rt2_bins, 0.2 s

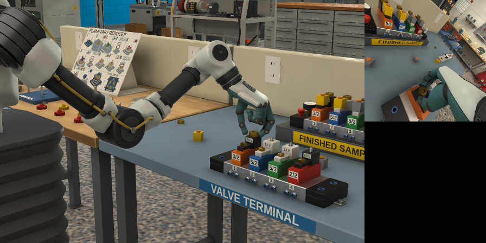R 597 -331 114, 0 0 -100, 54 -84 0, 29, tips 15 24 124, 24 69 126, 6 69 125, -9 41 65, -21 39 58. Base. Camera -464 -1200 513, 65 71 -26, 73 -68 -1

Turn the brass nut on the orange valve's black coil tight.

0 128 128 128 128 128 139 177 128 128 128 128 128 128 128 128 128 128 128 128 128 128 128 128 128 128
